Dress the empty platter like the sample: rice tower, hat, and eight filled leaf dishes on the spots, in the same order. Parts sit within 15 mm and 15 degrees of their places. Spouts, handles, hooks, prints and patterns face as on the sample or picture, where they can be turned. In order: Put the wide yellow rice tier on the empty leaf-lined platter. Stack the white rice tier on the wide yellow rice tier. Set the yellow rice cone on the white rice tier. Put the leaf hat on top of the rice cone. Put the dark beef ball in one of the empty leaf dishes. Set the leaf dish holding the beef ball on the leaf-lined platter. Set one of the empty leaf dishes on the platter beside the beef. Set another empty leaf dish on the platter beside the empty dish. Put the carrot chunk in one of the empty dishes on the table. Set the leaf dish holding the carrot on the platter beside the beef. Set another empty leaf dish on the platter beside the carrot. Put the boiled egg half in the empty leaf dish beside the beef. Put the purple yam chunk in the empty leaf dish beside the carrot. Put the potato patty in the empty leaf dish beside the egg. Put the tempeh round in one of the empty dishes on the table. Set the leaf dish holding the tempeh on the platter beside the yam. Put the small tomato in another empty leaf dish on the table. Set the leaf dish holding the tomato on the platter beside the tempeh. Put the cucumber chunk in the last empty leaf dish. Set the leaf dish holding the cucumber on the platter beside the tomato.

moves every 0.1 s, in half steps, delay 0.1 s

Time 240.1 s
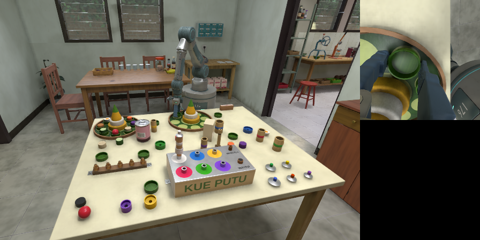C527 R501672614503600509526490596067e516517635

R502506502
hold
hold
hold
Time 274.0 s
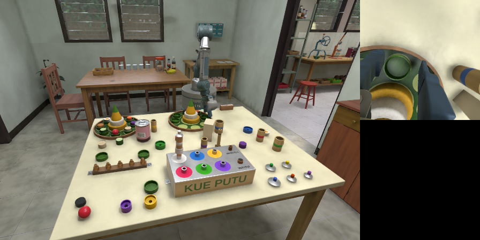C527 R569663584526596496525490404075e554515627

R595484443498494508500
R595490443498494506500
R595494443498492506487
R595496441498492506500
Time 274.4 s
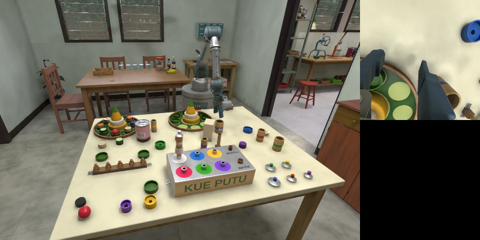C527 R586661573521598496529490405075e563517626

R595498443498494506500
R595498443498494504500
R595498443496494504500
R593500443496492506500
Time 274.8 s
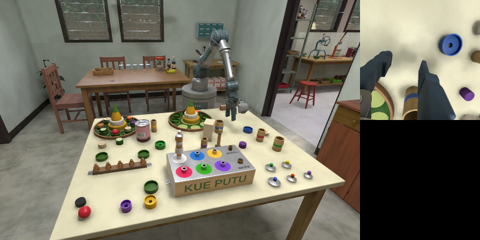C527 R606661561516599497535491407062e575523621

R593502443498492506500
R593502441498494506500
R593502441498494506500
R593502443496492506500
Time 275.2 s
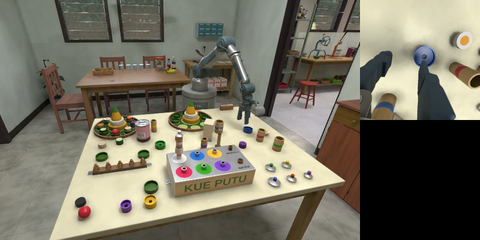C527 R626662548511599496540492409062e587534615

R593502445496492506500
R593502445498492506500
R587504447498494504500
R573506454498494504500
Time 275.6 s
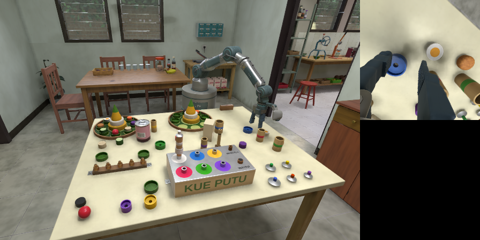C527 R646663536506600496546494411062e599550610

R556504467
R535504480498498500500
R519504489498498500500
hold
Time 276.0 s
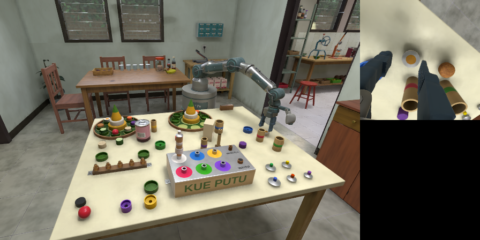C527 R659665529503600496548495413062e606568607

hold
hold
R498496502
hold
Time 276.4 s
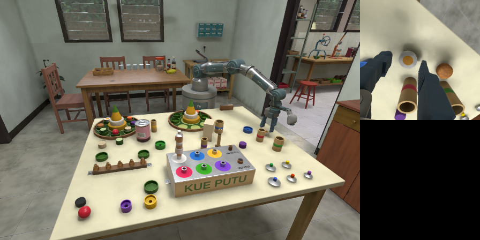C527 R660665528503600495549494413062e607570606

R498502504
R496510504
R496520504
R496528504
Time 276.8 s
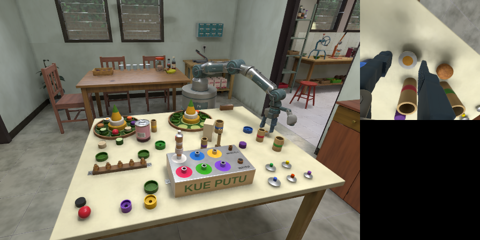C527 R660667528503600495549494413062e607570606

R496528506
R494520508
R494510508
hold
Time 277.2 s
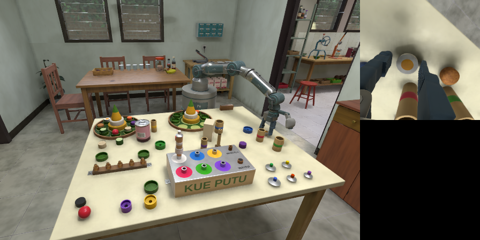C527 R659673529503600495549494413062e607573606

hold
R498496504
R498496504500500500483
hold
R498498504
